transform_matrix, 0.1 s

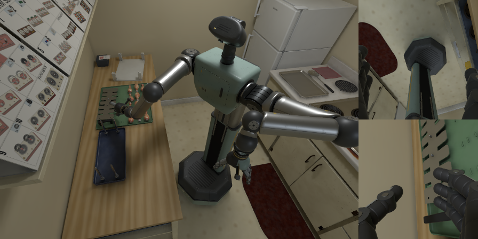R 481 -585 151, 8 -92 -39, -48 30 -82, 42, tips 0 -31 145, 23 29 146, 0 29 147, -23 29 147. L 355 342 331, 0 0 -100, 48 -88 0, 126, tips 0 76 145, 23 -74 147, 0 -74 147, -23 -74 147. Base. Camera 803 471 1106, -46 -50 -74, -75 67 1
right matrix: -0.874 -0.480 0.080 0.481 -0.252 0.305 -0.919 -0.585 0.416 -0.823 -0.387 0.151; gripper: 0.042; thumb: 0.000 -0.031 0.145; index: 0.023 0.029 0.146; middle: 0.000 0.029 0.147; ring: -0.023 0.029 0.147
left matrix: 0.876 0.482 -0.003 0.355 0.482 -0.876 0.003 0.342 -0.001 -0.004 -1.000 0.331; gripper: 0.126; thumb: 0.000 0.076 0.145; index: 0.023 -0.074 0.147; middle: 0.000 -0.074 0.147; ring: -0.023 -0.074 0.147
base: 0.000 0.000 0.000

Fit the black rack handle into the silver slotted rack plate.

right matrix: -0.962 -0.274 0.015 0.492 -0.159 0.512 -0.844 -0.586 0.224 -0.814 -0.536 0.144; thumb: 0.000 -0.030 0.145; ring: -0.023 0.029 0.146
left matrix: 0.876 0.482 -0.003 0.355 0.482 -0.876 0.004 0.342 0.000 -0.005 -1.000 0.331
